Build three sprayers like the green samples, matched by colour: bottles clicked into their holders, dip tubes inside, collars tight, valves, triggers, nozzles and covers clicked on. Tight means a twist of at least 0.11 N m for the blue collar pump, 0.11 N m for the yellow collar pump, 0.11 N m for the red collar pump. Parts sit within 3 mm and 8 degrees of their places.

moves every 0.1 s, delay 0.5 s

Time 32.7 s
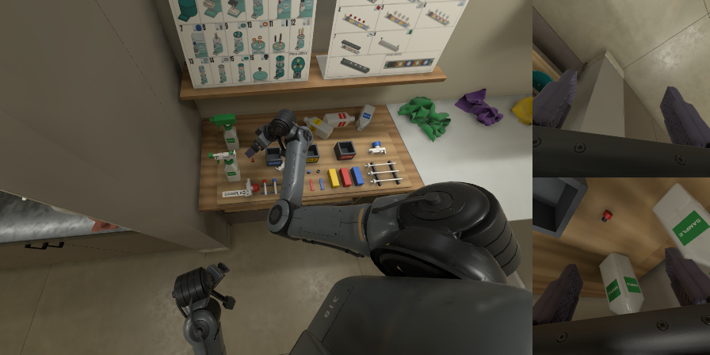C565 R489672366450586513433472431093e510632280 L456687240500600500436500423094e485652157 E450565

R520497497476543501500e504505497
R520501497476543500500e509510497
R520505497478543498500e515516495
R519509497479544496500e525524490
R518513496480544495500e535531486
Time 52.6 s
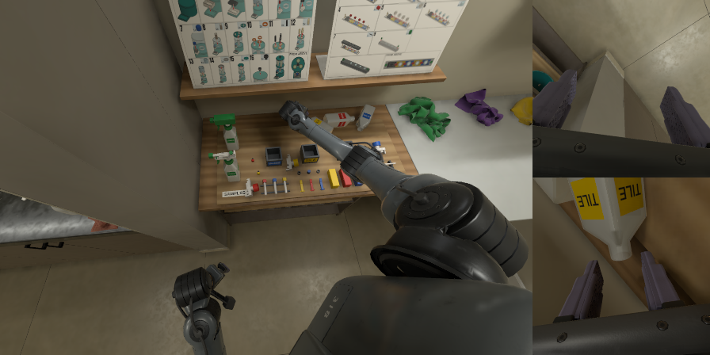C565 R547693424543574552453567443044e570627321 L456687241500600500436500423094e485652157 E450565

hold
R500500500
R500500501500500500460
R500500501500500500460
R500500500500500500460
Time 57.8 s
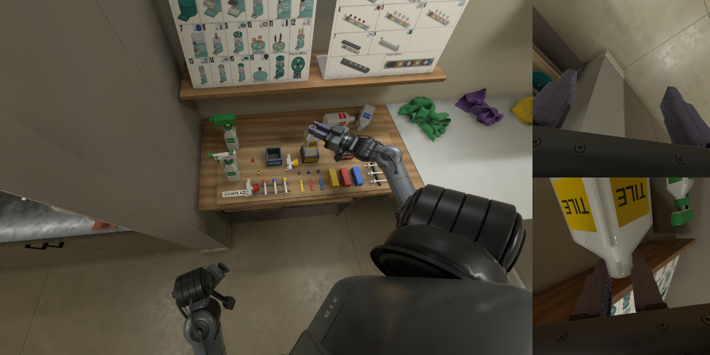C565 R544658372421515560439499421025e608642256 L456691235500600500435500424094e485656151 E450565

R506512495504500504500
R503518497502500502500
R501518499
R500515500
R500509501
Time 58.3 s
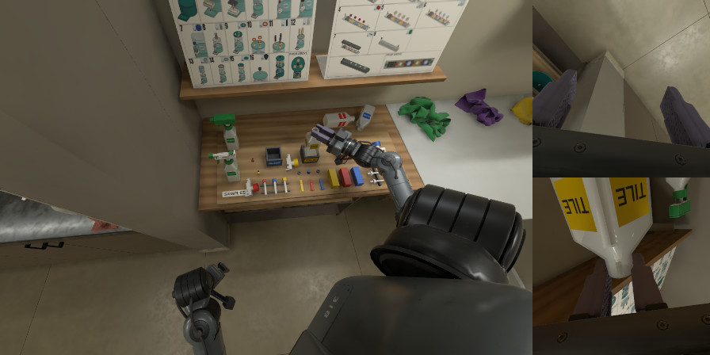C565 R548660369421503561439500420025e607643252 L456691235500600500435500424094e485656151 E450565

hold
hold
hold
R500506498499501500500
R500511497498501499500
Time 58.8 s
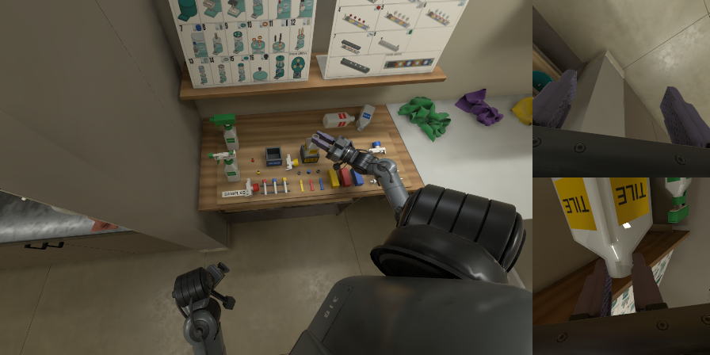C565 R549668369420501561439500420025e606644253 L456691235500600500435500424094e485656151 E450565

R500515496496500498500
R501519494495500498500
R501519494
hold
hold
R500514496496500497500
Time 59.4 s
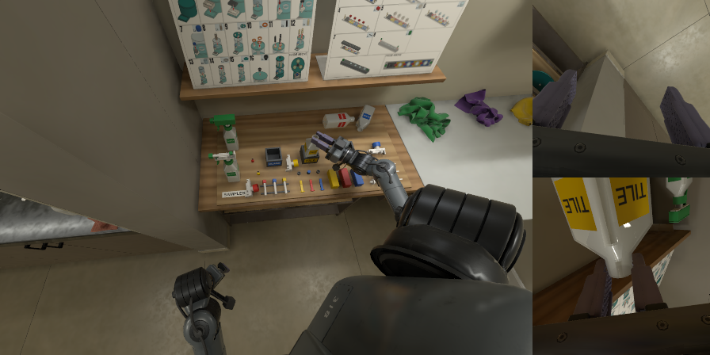C565 R549664375421500561439499421025e606640259 L457687241500600500436500423094e485652157 E450565

R499508498497500497500
R499503499498500498500
R499499500500500499500
R499498501
R499497501
hold
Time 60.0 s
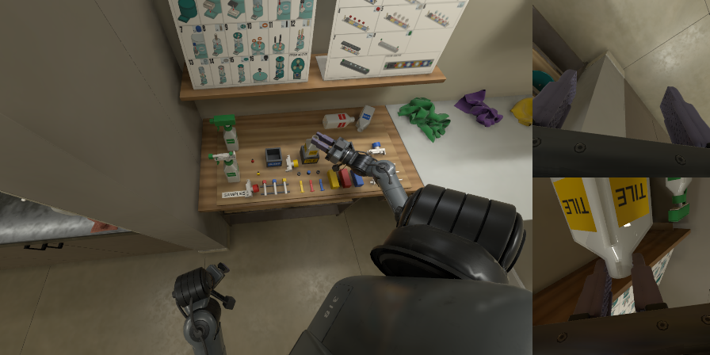C564 R549665374421499561439499421025e606640259 L457688241500600500436500423094e485652156 E450565

hold
R499497501500500500514
hold
hold
hold
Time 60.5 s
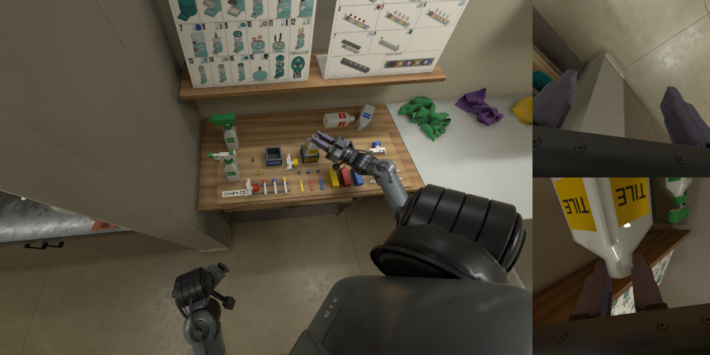C565 R549668369421500561439500421025e606644253 L456691235500600500435500424094e485656151 E450565

hold
R500501500
hold
hold
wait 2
R510496492
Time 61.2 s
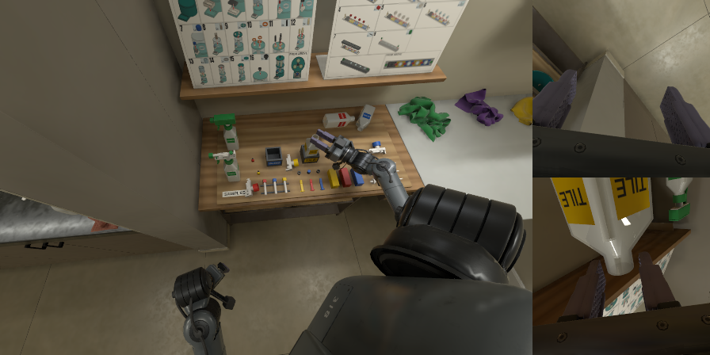C565 R549663375421500561439500421039e606640259 L456687241500600500436500423094e485652157 E450565

R521492484
R527491481500501499500
R527493485498502497507
R525502498493508492500
R524512511489515486500
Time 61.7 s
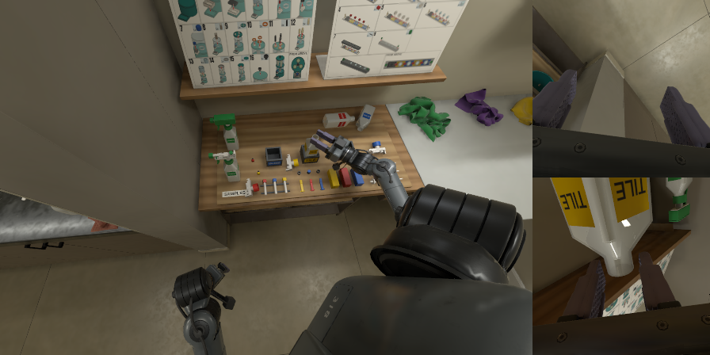C565 R550667368421500561439500421039e607643252 L456691235500600500435500424094e485656151 E450565

R525518517486518482500
R529519518485520479500
R533518517484521478500
R535518514483521478500
R536516512483521479500e502501515
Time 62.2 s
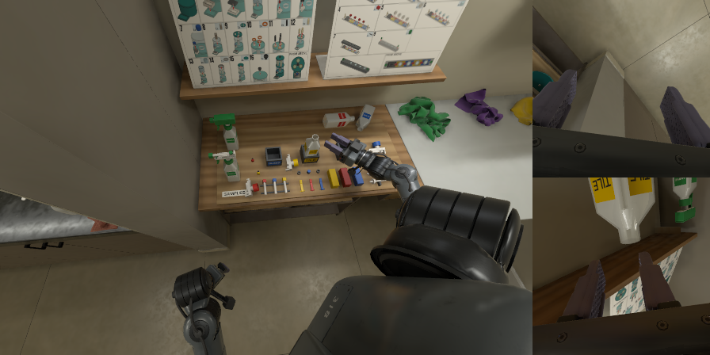C565 R564666364430516570430501429039e611639241 L456691235500600500436500424094e485656151 E450565

R538514510482522480500
R539511508482524483500
R540508507482527487500
R540505508483531490500
R540503510485534493500
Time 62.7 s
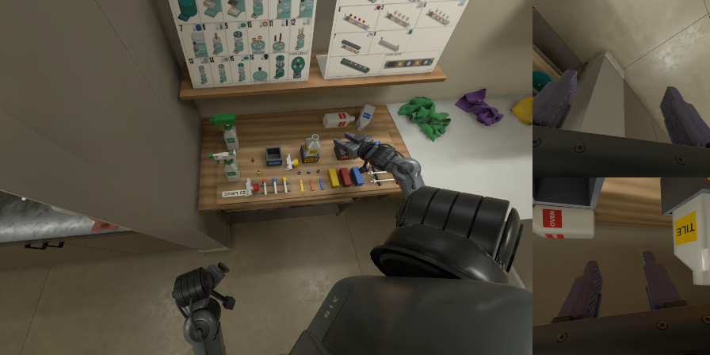C565 R582676372474559577411516458046e612638244 L456691235500600500435500424094e485656151 E450565

R540502517488536497500
R537504525491537502500
R528508538495531512500
R516513546498523520500
R504515541500514521500
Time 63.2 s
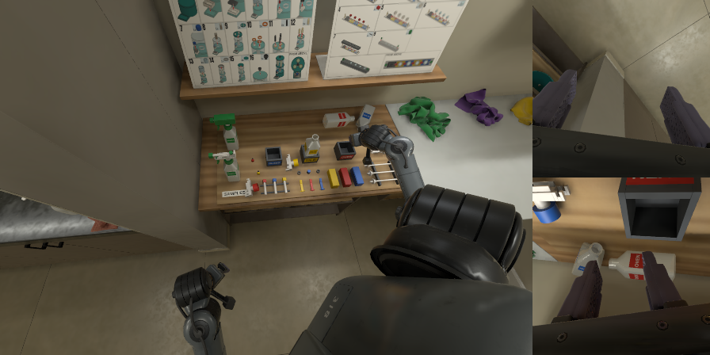C565 R604676383525581553404529501046e609638269 L456687241500600500436500423094e485652157 E450565

R497512530501506518500
R496508516501501511500
R498503505501500504500
R499500501
hold
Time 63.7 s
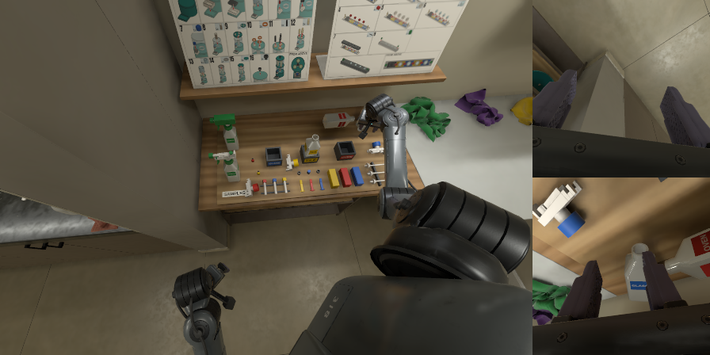C565 R617681402525592529412509546046e593637298 L456687241500600500436500423094e485652157 E450565

hold
hold
R502510503
R503520506
R504523506
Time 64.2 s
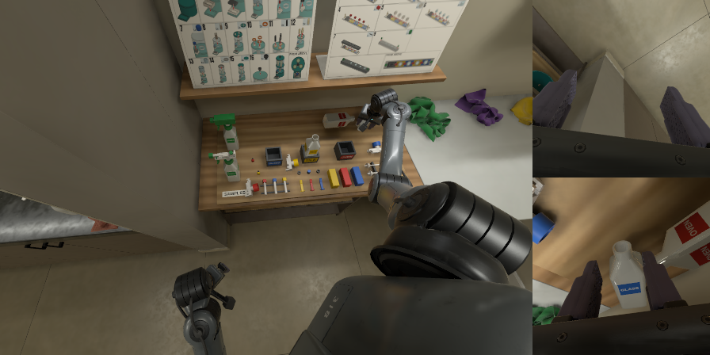C565 R616683406516594530412500547046e591636303 L456687241500600500436500423094e485652157 E450565

R503522506
R503519506
R503516505
R502512504
R501509503
R501506502
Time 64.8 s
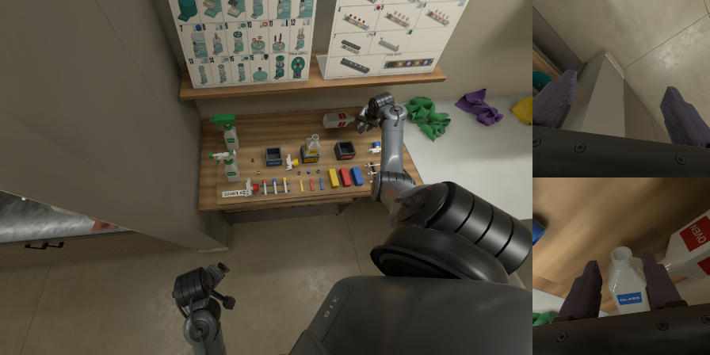C565 R617691408516594530412500547046e593634305 L456687241500600500436500423094e485652157 E450565

hold
hold
R500499500500500500460
R500500500500500500460
R500500500500500500460
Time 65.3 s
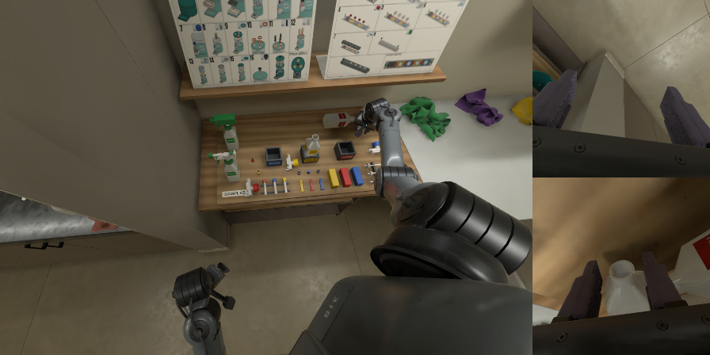C565 R618699410516594530412500547046e594631308 L456687241500600500436500423094e485652157 E450565

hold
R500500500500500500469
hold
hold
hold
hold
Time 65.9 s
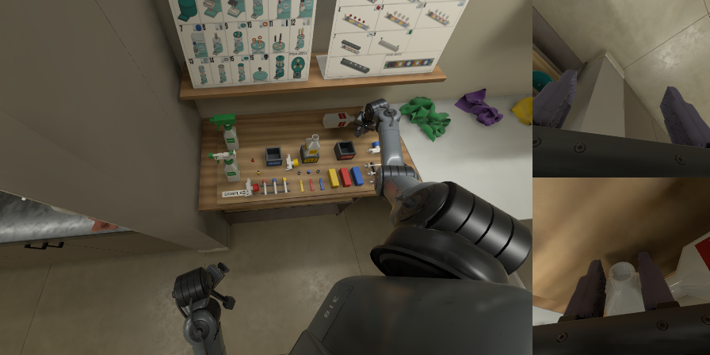C565 R619699411516594530412500547026e594631308 L456687240500600500436500423094e485652157 E450565

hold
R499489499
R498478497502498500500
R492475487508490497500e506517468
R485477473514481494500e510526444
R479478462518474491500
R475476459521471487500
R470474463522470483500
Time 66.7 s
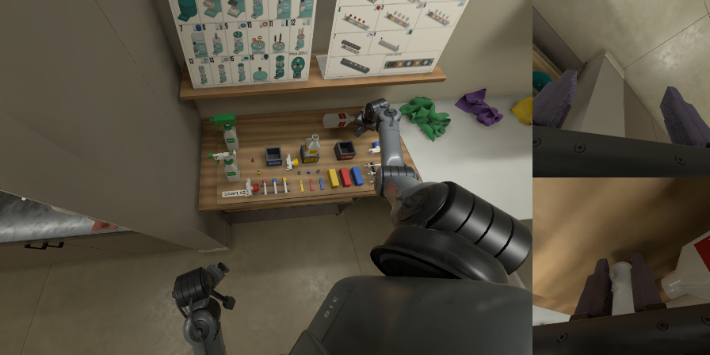C565 R618695410516594531411500546024e594633306 L456687240500600500436500423094e485652157 E450565

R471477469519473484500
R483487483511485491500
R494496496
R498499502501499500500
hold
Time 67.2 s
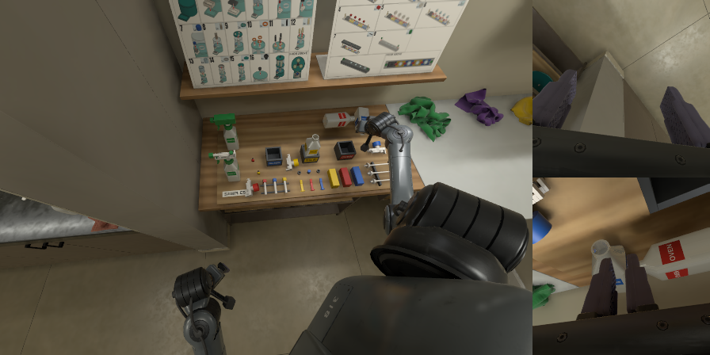C565 R608682394512577563401509508001e604641267 L456687241500600500436500423094e486652157 E450565

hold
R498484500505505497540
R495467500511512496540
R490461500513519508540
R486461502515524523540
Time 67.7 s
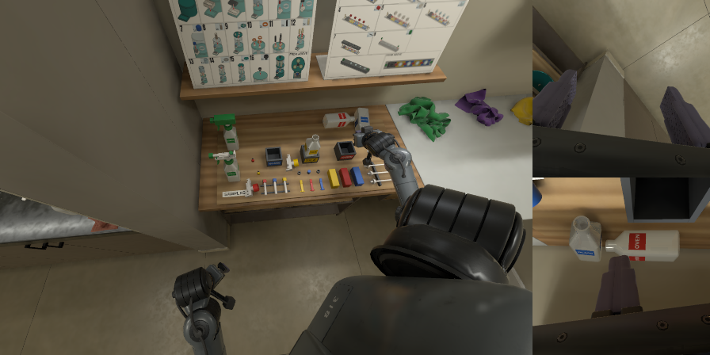C565 R602677388507566575403520491000e608639258 L456687241500600500436500423094e485652157 E450565

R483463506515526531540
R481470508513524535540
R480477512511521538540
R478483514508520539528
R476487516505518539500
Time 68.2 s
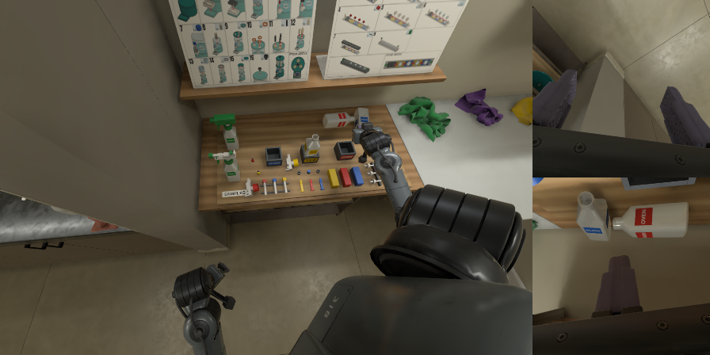C565 R599663388519556581402513515009e600643254 L456687240500600500436500423094e485652157 E450565

R477491516503515539500e439503531
R481496514501512533500e446497529
R486499511499508524500
R492499506499504513500
hold
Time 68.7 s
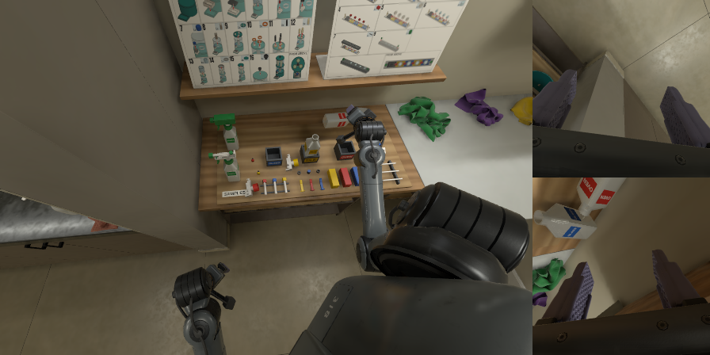C565 R588650394517553583433445549073e569652265 L457687240500600500436500423094e485652157 E450565

hold
R500500500
R499500501500500500500
R500500500 B497497500
B490490500
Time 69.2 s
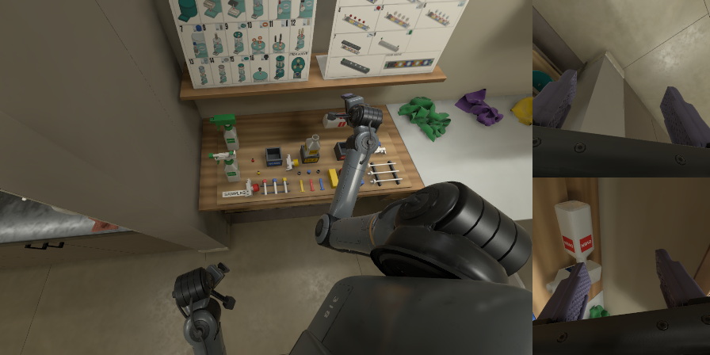C565 R580648400506558582473422557073e550650275 L456687241500600500436500423094e485652157 E450565

B480479500
B470469500
B463463500
B460460501
B461461501
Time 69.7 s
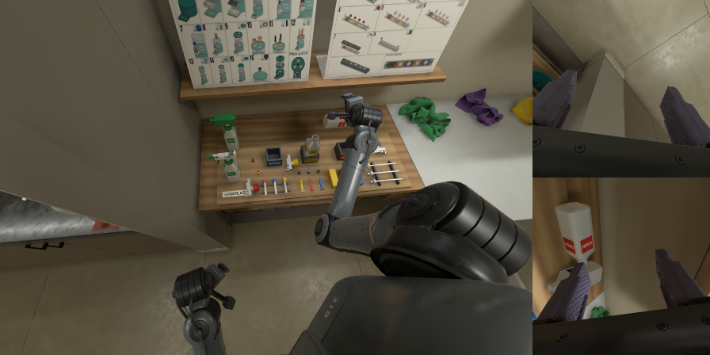C565 R580648399506558581473422557073e553650275 L457687241500600500436500423094e488652157 E450565

B466466500
B474474500
B484484500
B494494500
hold
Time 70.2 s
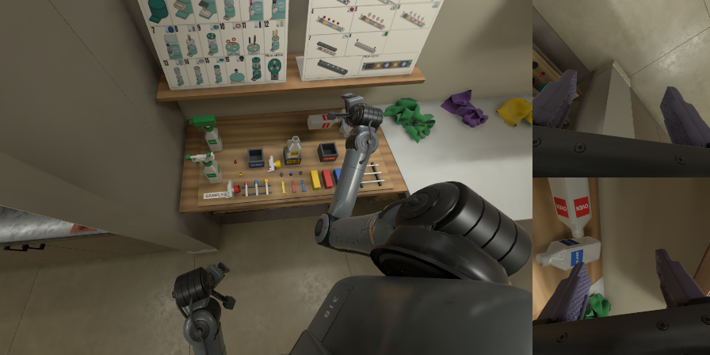C565 R585652399506558581473422557073e558655275 L461692240500600500435500424094e493656157 E450565

hold
hold
hold
hold
hold
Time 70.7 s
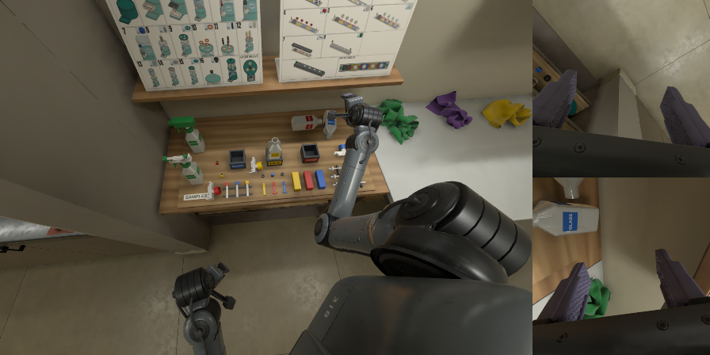C565 R583649401506558581473422557073e552652277 L459689242500600500436500424094e487653158 E450565

R500501500
R500504500e500504500 L500504500e500504500
R500510500e500511500 L500510500e500511500
R500517500e500517500 L500517500e500517500
R500522500e500520499 L500522500e500520499
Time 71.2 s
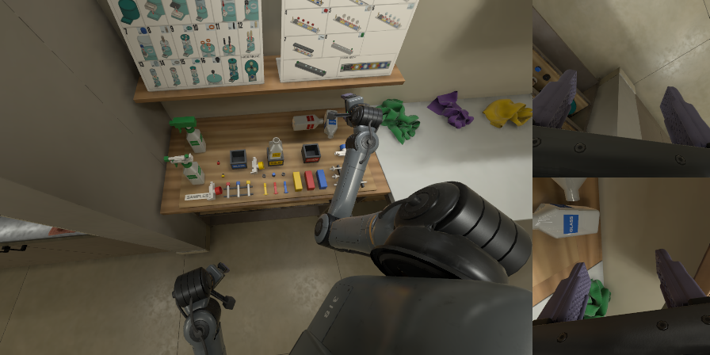C565 R583650401506558581473422557073e553652276 L459689242500600500436500424094e488653158 E450565

R500526500e499521498 L500526500e501520499
R500524500e499521498 L500524500e501520499
R500520500e500520500 L500520500e500520500
R500519500e500520500 L500519500e500520500
R500520500e500520500 L500520500e500520500
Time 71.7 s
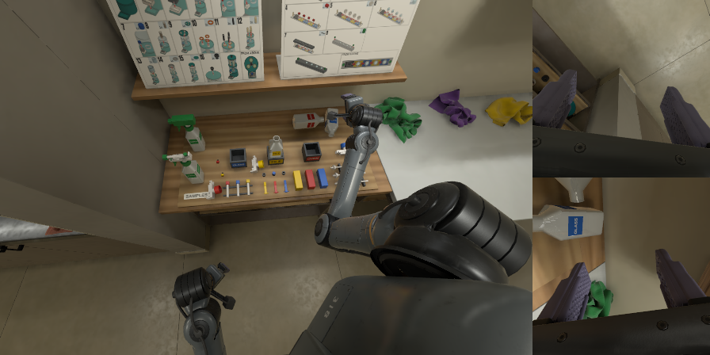C564 R579653404506558581473422557073e549656280 L455692246500600500436500423094e484657162 E450565

R500520499e500520500 L500520500e500520500
R500519500e500520500 L500519500e500520500
R500520500e500520500 L500519500e500520500
R500519500e500520500 L500519500e500520500
R500519500e500520500 L500520500e500520500
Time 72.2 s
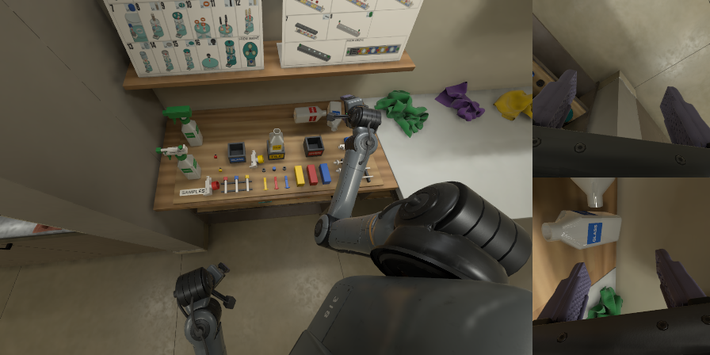C564 R580651403506558581473422557073e550653278 L457691244500600500436500423094e486654160 E450565

R500519500e500520501 L500519500e500520500
R500516500e500520502 L500516500e499521501
R500510500e501516502 L500510500e499516501
hold
hold
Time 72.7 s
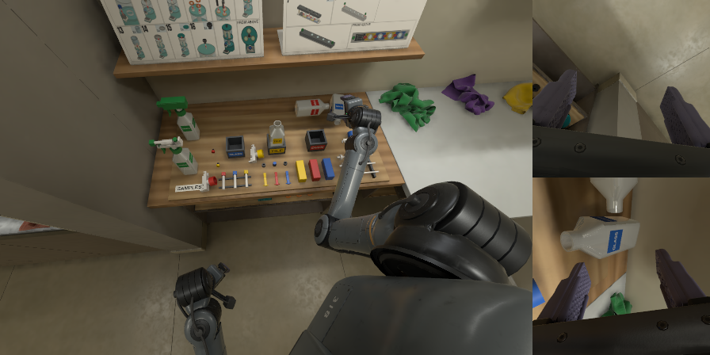C565 R577647400506558581473422557073e548649275 L454687241500600500436500423094e483650157 E450565

hold
L500501500
hold
R498501502499501503500
R492501506497504514500
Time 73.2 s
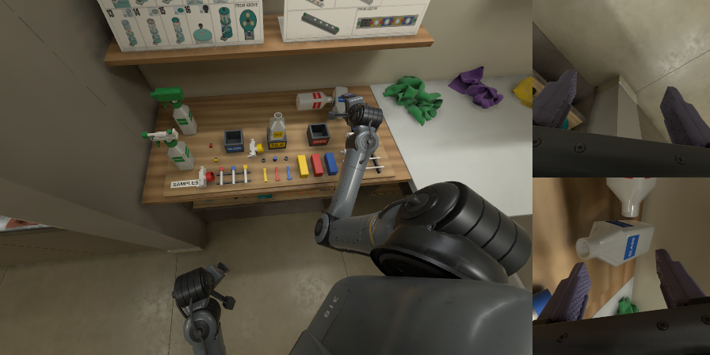C565 R585646396508558581474422557073e552649273 L458685240500600500434500425094e485650156 E450565

R487501511495507524500
R483501514492508528500
R482503514489508529500
R481504515487507529500
R480504517485503528500
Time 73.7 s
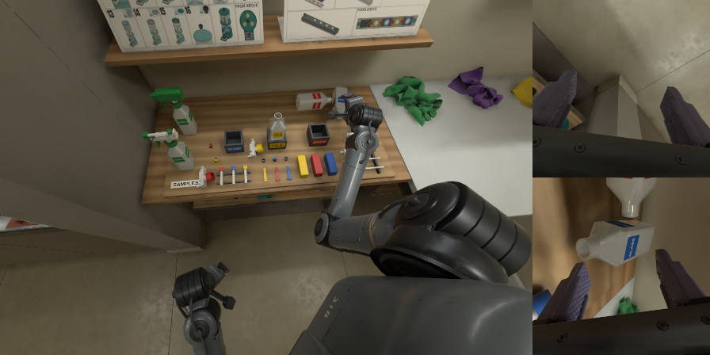C565 R584647397506559580478422559073e548647277 L458686240500600500434500425094e485650156 E450565

R477505519482493523500
R477505519482485519500
R481503516483482516500
R483502513484482515500
R485501511485483514500
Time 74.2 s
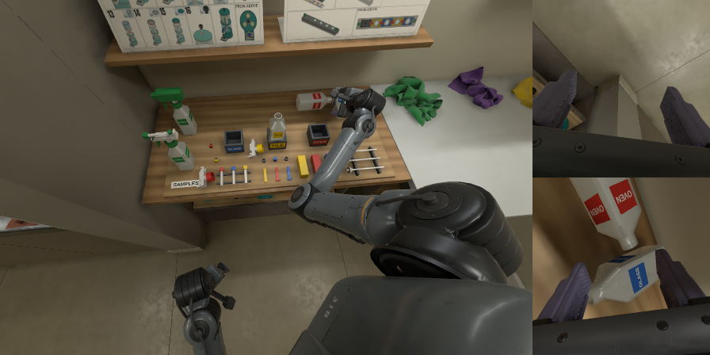C565 R574648405481569570527436572073e532633300 L458686240500600500434500425094e485650156 E450565

R487500510486484514500
R490500509486485513500
R492499507488486511500
R495498504491490509500
R496499502494493506500
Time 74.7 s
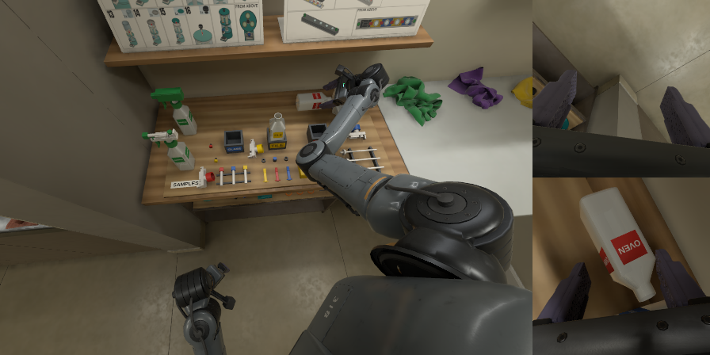C565 R563650414441573535520472594073e545617324 L458686240500600500434500425094e485650156 E450565

R496500503495494505500
R497500503495495505500
R499499501497497503500
hold
hold
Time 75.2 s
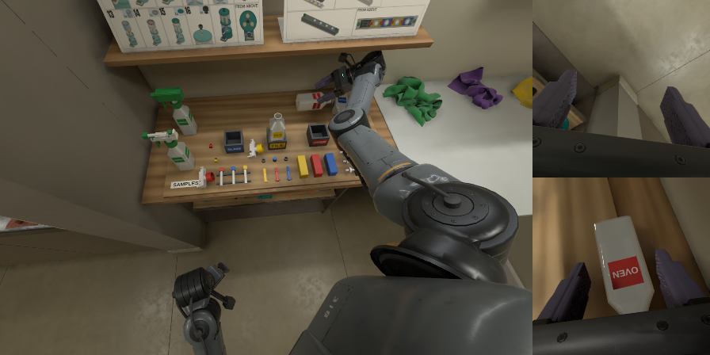C565 R559649418422562503500495600073e566603335 L458686240500600500434500425094e485650156 E450565

hold
hold
hold
R496508500501499493500
R491516499501498486500
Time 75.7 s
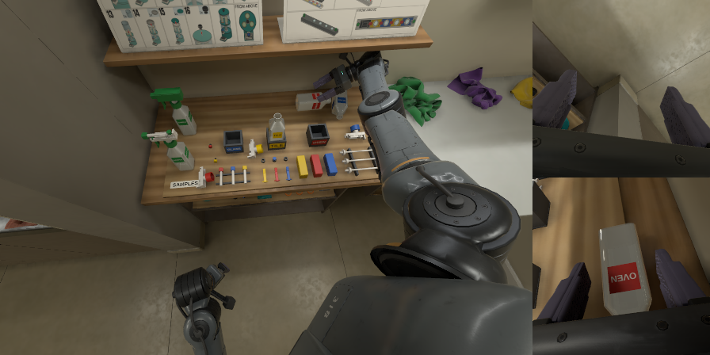C565 R558649419418557495493500600073e577595337 L458686240500600500434500425094e485650156 E450565

R486519497501498483500
R487518498502499483500
R488518498502499483500
R490516499502500483500
R491514500502500483500
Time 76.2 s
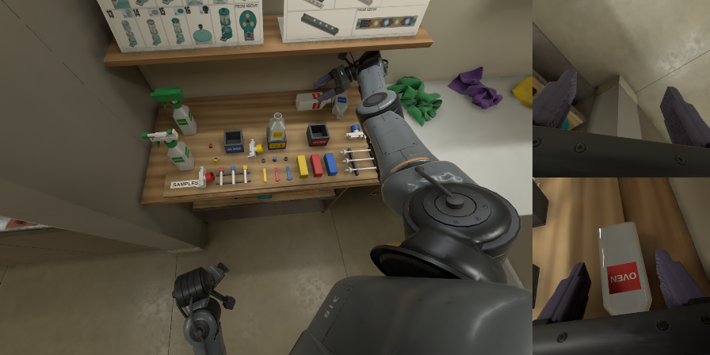C565 R557651419423563494493500600073e571599337 L458686240500600500434500425094e485650156 E450565

R492512499502500483500
R494510499502500484500
R495508499501500487500
R497505500501500492500
hold
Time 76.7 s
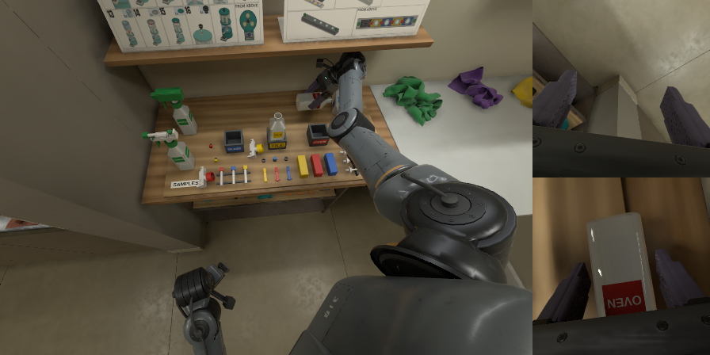C565 R551661418447585495491500600073e559609332 L458686240500600500434500425094e485650156 E450565

hold
R501500500500500501460
R500500500500500500460
R500500500500500500460
hold
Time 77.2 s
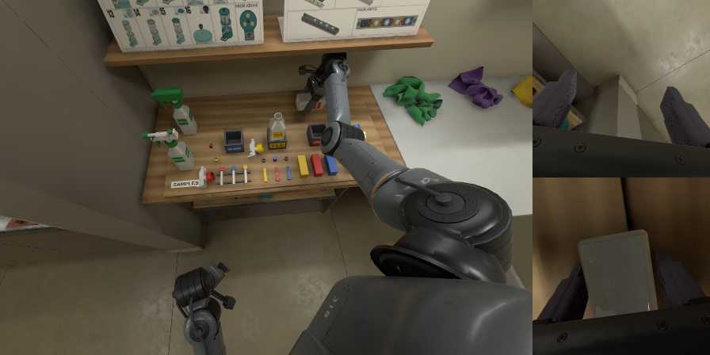C565 R548665418468595497491500600073e556613329 L458686240500600500434500425094e485650156 E450565

hold
R500500500500500500460
R500500500500500500490
R500500500500500500490
R500500500500500500490
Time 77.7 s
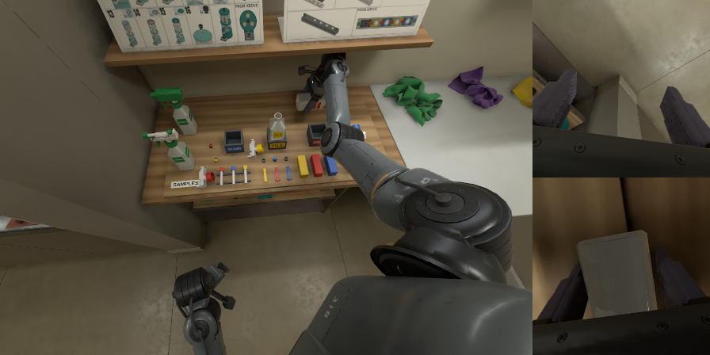C565 R548665418468595497491500600067e556613329 L458686240500600500434500425094e485650156 E450565

R500500500500500500490
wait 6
R499500500
hold
hold
hold
R495491499501502502500
R489484497501506505500
R482486494501514508500
R478492491499521510500
R478495490496527512500
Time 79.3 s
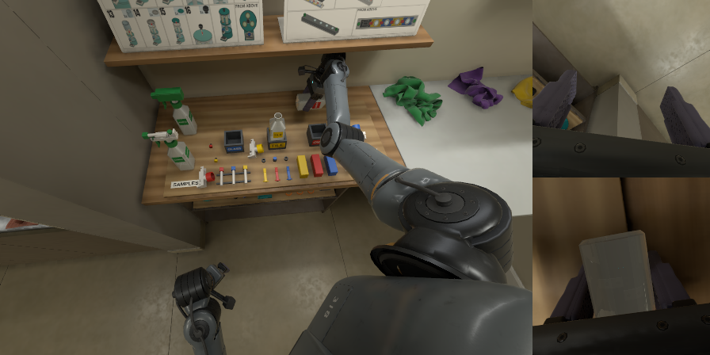C565 R548665418468595497491500600056e556613329 L458686240500600500434500425094e485650156 E450565

R480494491494530513500
R483493492492532512500
R486492492490533511500
R489492491490535511500
R492492491490536511500
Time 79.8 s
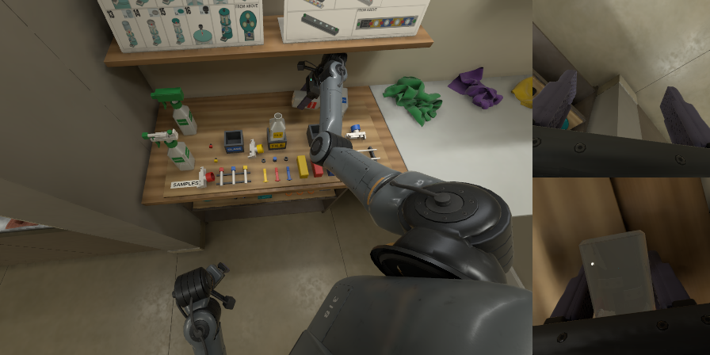C565 R539659415456589507517500599056e545620321 L458686240500600500434500425094e485650156 E450565

R495494491490535510500
R499494492490533508500
R503494487493531503500
R507496480496528495500
R510503475498520484500e550538470
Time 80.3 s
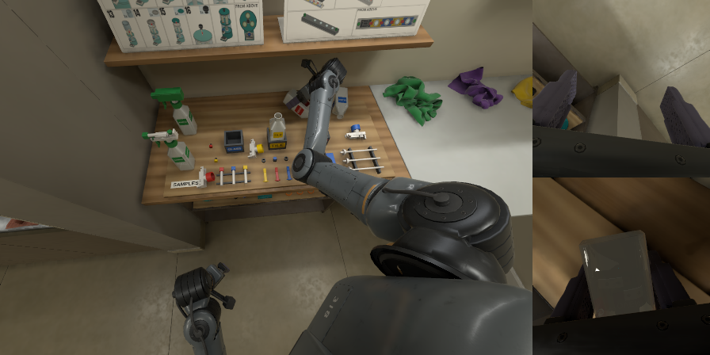C565 R532655410447580527570524567056e532625311 L458686240500600500434500425094e485650156 E450565

R511510473497510476500e580533483
R507516474493503477500e581514503
R503517478490500481500e561498516
R501511488492500489500
R501504496496500496500
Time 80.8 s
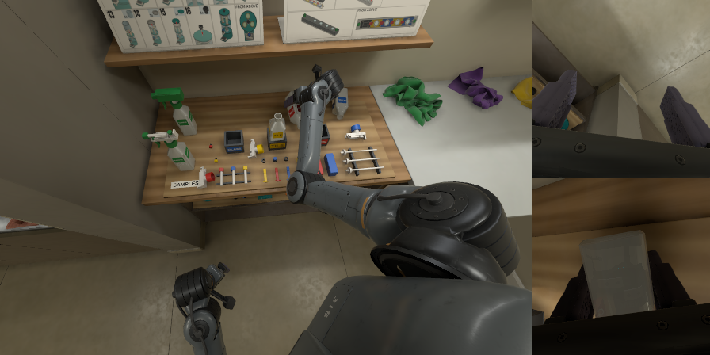C565 R533652402466583544594531514056e541638296 L458686240500600500434500425094e485650156 E450565

hold
hold
hold
hold
hold
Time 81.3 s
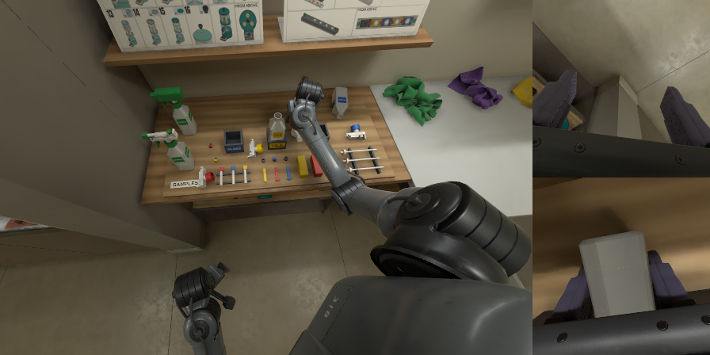C565 R535659391497594535600500507056e568641299 L458686240500600500434500425094e485650156 E450565

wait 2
R500507501
R500513500e495502497
R500513499e496502497
R500510500e496502496
R500505500e497501497
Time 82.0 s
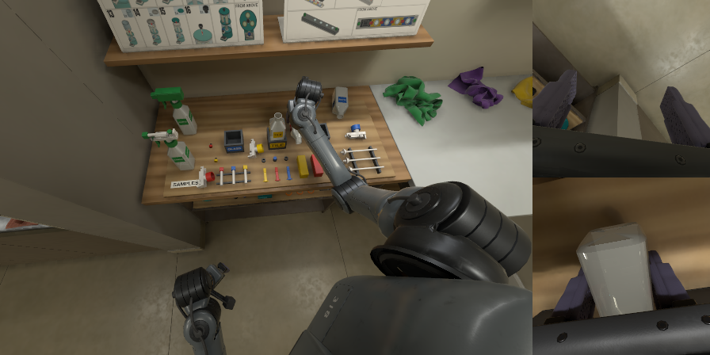C565 R535659391497594534600500507056e568640299 L458686240500600500434500425094e485650156 E450565

Re499500499
hold
hold
R500501499501500500513
hold
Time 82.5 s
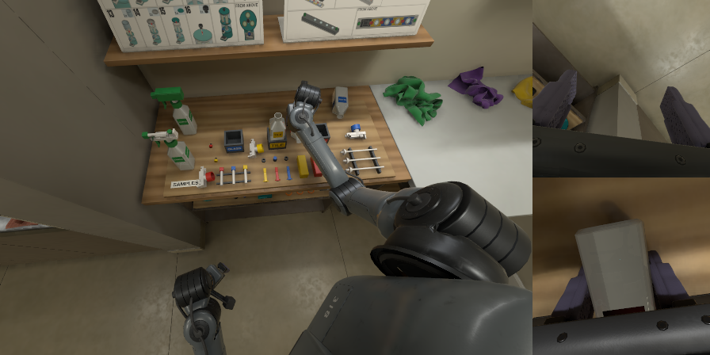C565 R535664391497594534600500507056e566641298 L458686240500600500434500425094e485650156 E450565

hold
hold
hold
hold
hold
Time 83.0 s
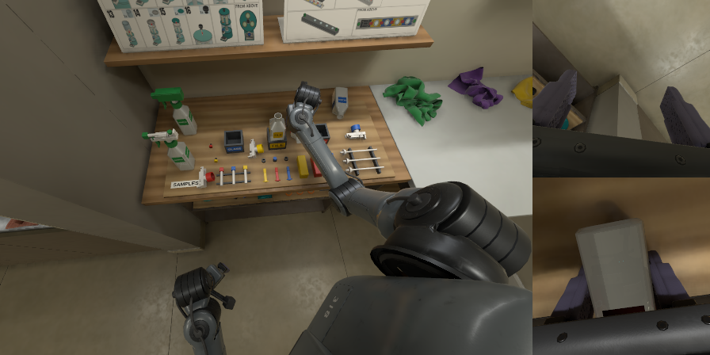C565 R535664391497594535600500507056e566641298 L458686240500600500434500425094e485650156 E450565

R500500501
hold
hold
hold
R500487497
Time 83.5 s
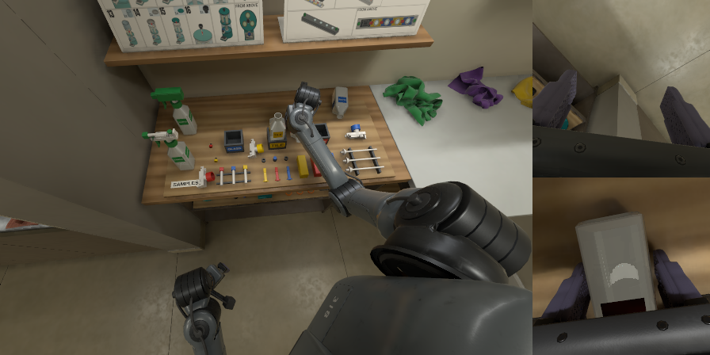C565 R535664391497594535600500507069e566642297 L458686240500600500434500425094e485650156 E450565

R501473493
R502467492
R505467494502500500508
R518471503512502500500
R532477513522504500500
R538485516523505500500
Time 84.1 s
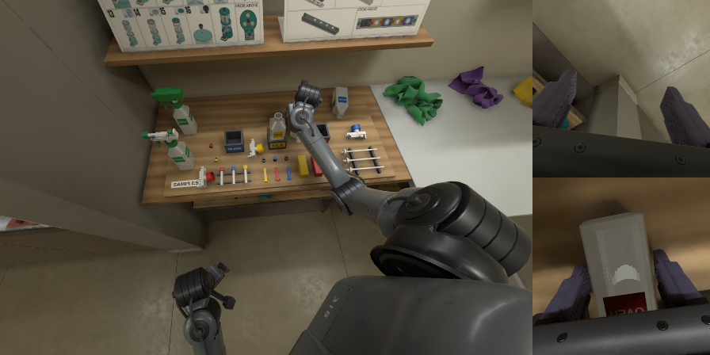C565 R535659390497594535600500507069e570640300 L458686240500600500434500425094e485650156 E450565

R536490515521505500500
R534493516519505500500e447520462
R541497518516506501500e420514463
R550504520514508501500e417501473
R553510521508508500500
